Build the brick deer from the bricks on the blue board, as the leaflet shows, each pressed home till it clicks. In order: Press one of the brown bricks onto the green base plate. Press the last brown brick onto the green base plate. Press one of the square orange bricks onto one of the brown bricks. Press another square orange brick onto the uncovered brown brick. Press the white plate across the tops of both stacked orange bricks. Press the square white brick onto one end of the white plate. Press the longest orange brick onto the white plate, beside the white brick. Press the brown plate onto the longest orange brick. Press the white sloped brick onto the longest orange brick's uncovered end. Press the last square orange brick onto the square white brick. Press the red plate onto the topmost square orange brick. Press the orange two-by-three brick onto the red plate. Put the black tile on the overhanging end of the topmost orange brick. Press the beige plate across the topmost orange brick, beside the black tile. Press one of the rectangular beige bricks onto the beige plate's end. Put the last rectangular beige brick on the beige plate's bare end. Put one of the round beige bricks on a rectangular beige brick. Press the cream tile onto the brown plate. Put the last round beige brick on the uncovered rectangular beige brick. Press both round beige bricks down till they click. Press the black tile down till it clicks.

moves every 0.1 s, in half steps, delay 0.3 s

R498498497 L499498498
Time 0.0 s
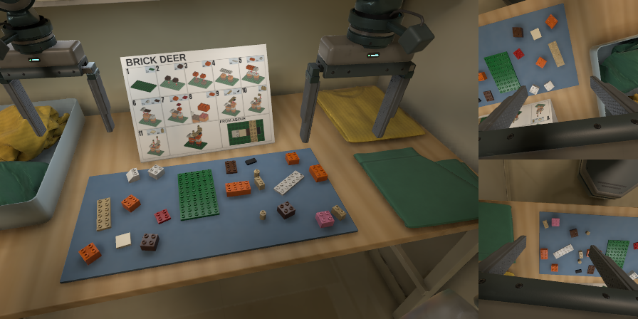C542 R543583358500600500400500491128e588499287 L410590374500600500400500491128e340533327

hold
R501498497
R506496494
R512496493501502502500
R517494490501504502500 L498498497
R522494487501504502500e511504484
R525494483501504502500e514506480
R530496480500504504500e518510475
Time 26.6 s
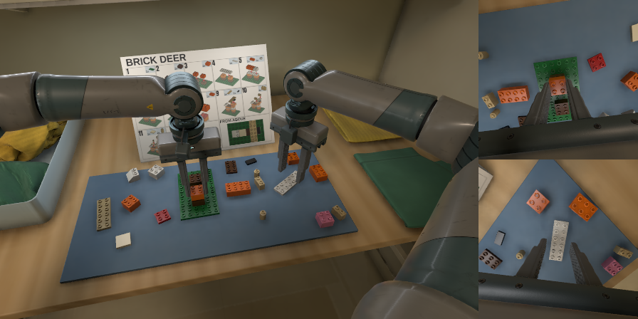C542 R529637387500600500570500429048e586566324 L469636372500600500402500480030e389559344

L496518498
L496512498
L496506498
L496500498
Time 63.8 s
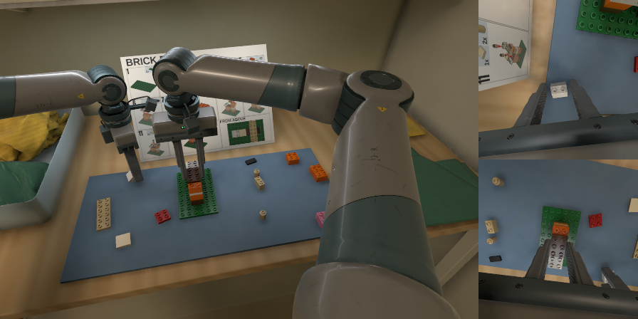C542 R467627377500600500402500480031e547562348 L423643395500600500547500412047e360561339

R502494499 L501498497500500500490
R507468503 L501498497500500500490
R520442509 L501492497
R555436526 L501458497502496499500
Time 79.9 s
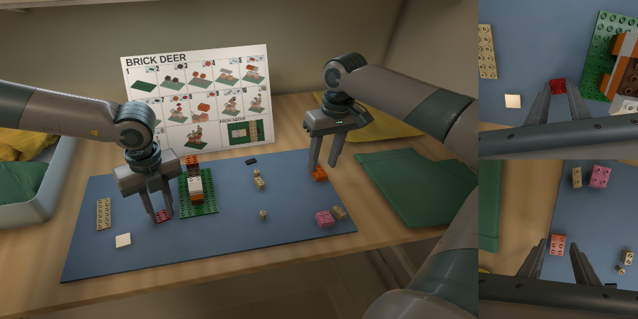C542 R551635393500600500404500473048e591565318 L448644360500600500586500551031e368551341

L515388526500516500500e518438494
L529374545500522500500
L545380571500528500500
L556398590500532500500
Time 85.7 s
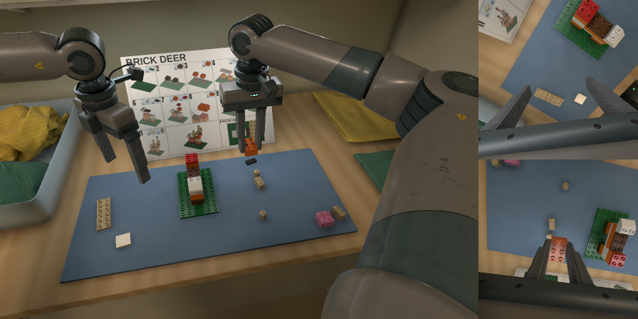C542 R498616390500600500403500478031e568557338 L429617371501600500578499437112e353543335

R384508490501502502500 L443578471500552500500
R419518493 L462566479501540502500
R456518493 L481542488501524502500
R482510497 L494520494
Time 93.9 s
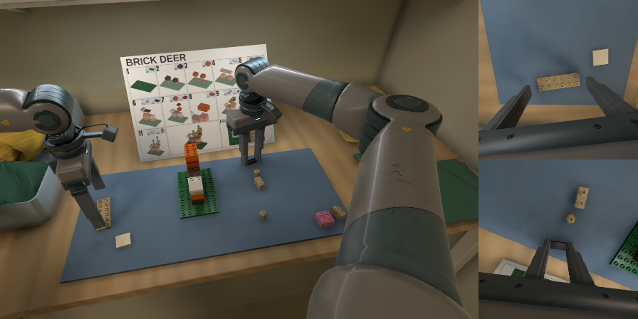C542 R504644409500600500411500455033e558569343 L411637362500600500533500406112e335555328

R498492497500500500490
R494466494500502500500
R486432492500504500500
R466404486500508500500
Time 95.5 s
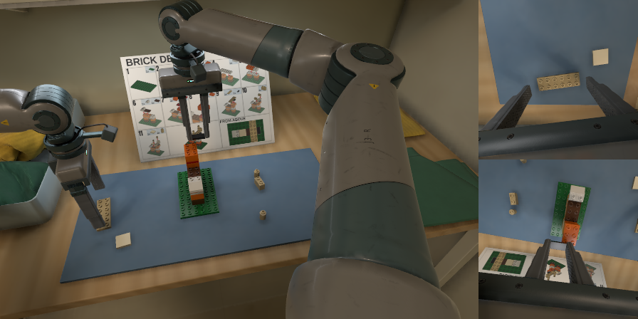C542 R467611395501600500402501479031e538553351 L411637362500600500533500406112e335555328

hold
hold
R497504499
R496510500e492502502
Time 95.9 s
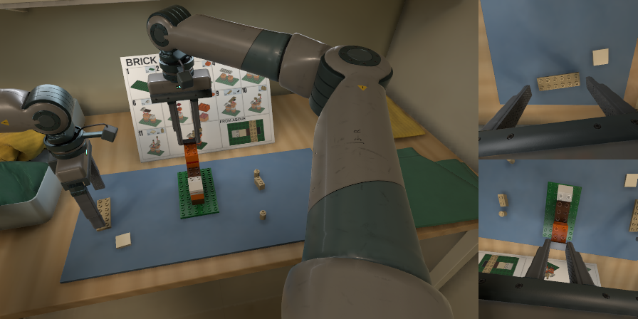C542 R464613394500600500402500480031e537553351 L411637362500600500533500406112e335555328

R503510501
R510504501
R503502498
R494502494
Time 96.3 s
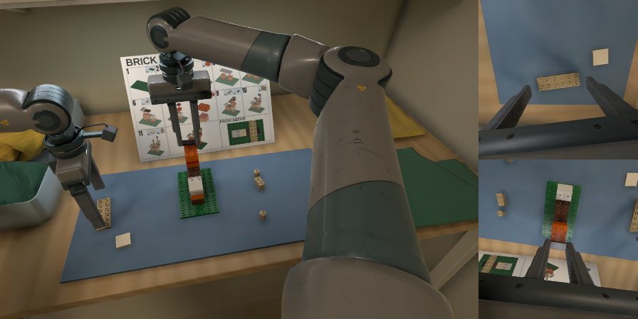C542 R463614394500600500402500480031e537554351 L411637362500600500533500406112e335555328

R497502495
R505502497
R502500496
R494500494
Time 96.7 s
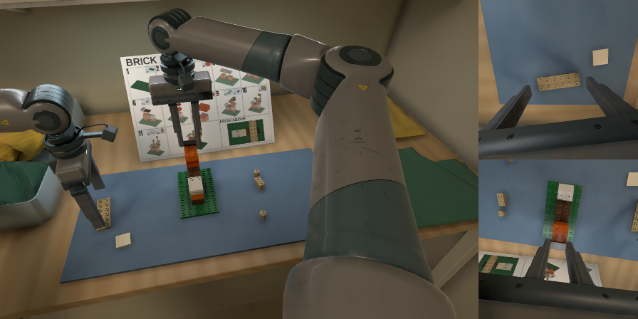C542 R464615394500600500402500480031e537553351 L411637362500600500533500406112e335555328

R499500494
R507500496
R505500497
R499500498
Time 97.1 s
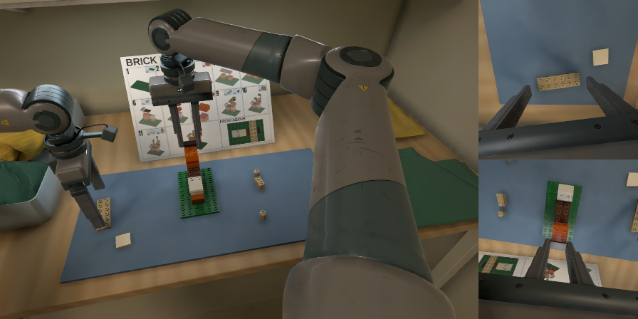C542 R464615394500600500402500480031e538554351 L411637362500600500533500406112e335555328

R496502498
R497504499
hold
hold
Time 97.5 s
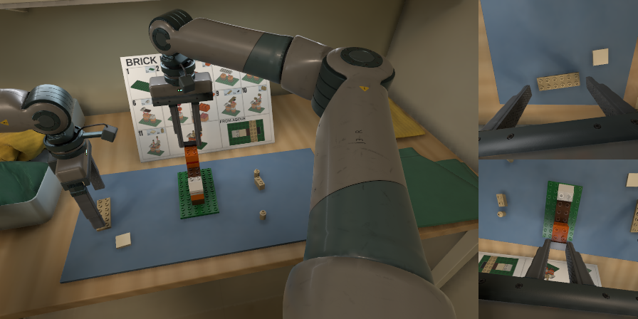C542 R464615394500600500402500480031e538554351 L411637362500600500533500406112e335555328

R499506498
R499510498
hold
hold
R499502498
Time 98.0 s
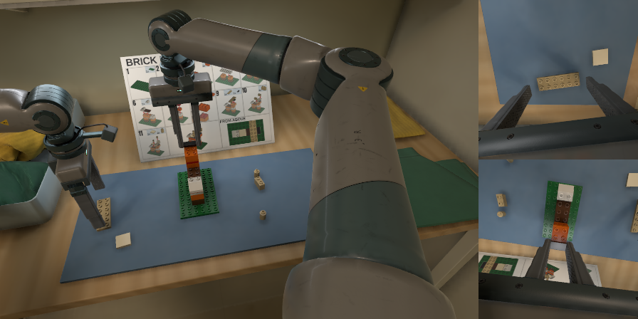C542 R464615394500600500402500480031e538554351 L411637362500600500533500406112e335555328

R499500498
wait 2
L499522498
L499544498
L498546497
L499530498
hold
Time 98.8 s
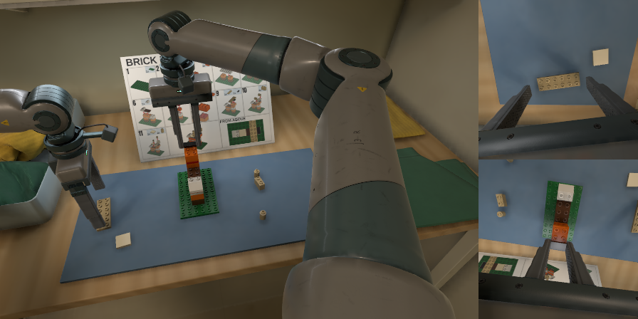C542 R464616394500600500402500480031e537554351 L411638362500600500533500406112e335556328

R499500498501500502512 L501504497500500500460
L501500497500500500460
L499498498500500500460
L499498498500500500490
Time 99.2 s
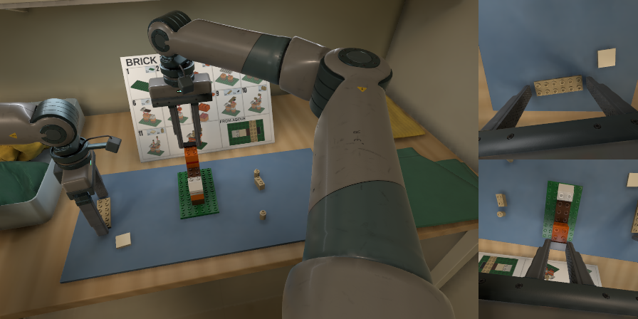C542 R464616394500600500402500480031e537554351 L411644362500600500533500406112e335560328

L499498498500500500490
L502498499500500500490
R501498497
hold
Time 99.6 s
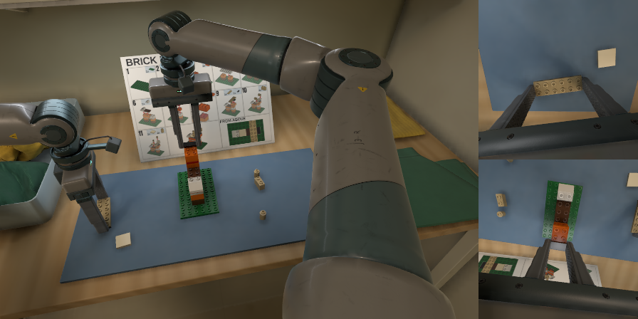C542 R464616394500600500402500480036e538554351 L411644362500600500533500406095e335560328

R503492498500498500500 L502494499500498500500
R511466496500492500500 L508468502500490500500
R526438489500484500500 L520436507500478500500
R565434473500466500500e555466479 L542410517500460500500
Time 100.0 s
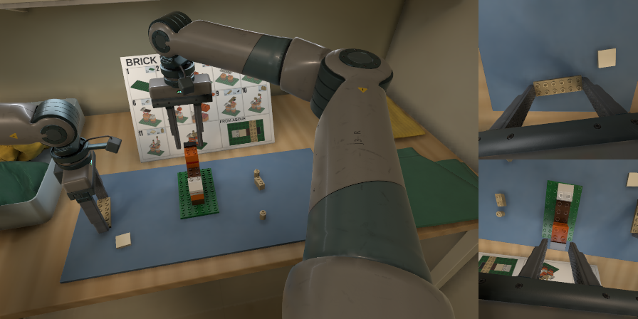C542 R464616393500600500402500480043e538554351 L411644362500600500533500406095e335560328

R604450459500450500500 L562402526500444500500e558442526
R631474450500436500500 L577408531500434500500e572446531
R639490447500430500504 L583418534501430502500
R634502448499426498500 L584434536501430502500
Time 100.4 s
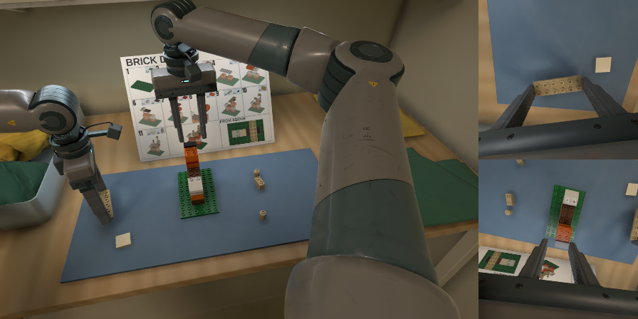C542 R468608392500600500404500471043e542550349 L414636364500600500545500410095e338555329

R628508449499424498500 L586442539502430499500
R625514451499424498500 L588450538502430499500
R622518451499424498500 L591456539502430499500
R620524452499424498500 L596464540502430499500
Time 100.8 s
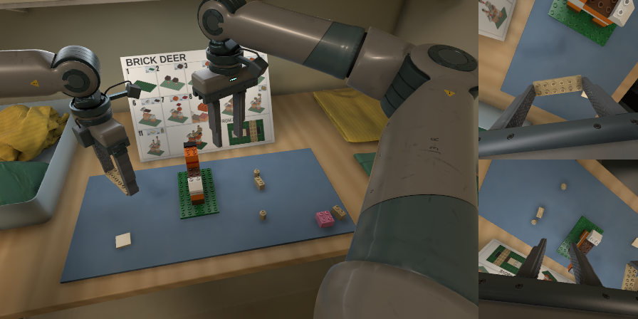C542 R492605384499600501424500436047e564550340 L428621370500600500577500436095e351546335

R618530453499424498500 L601470544502430499500
R617536454499426498500 L604478545502432499500
R615542455499426498500e576522413 L602486546503436501500
R617552454499424498500 L583504537503450501500
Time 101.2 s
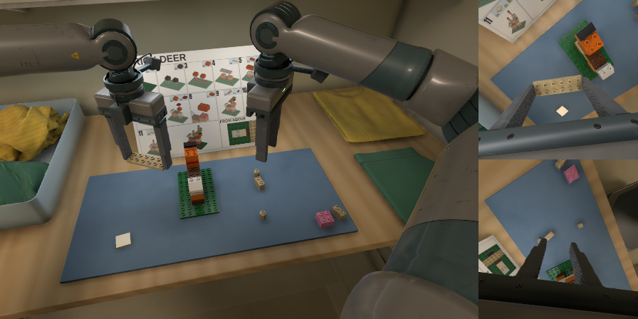C542 R516609375500600501466501406047e586556323 L446613378500600499598500479095e373541340

R614562453499424498500 L557518524503466501500
R609572456499430498500 L529518513
R596578461500436500500
R575576469500448500500 L500502500
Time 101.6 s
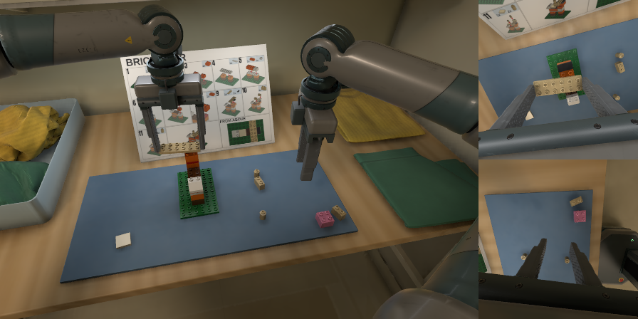C542 R537618367500600500511500401047e600560307 L463612386499600499599501515095e392541342

R551566476500462500500
R527542486502478499500
L498498497499498498500
L498498497
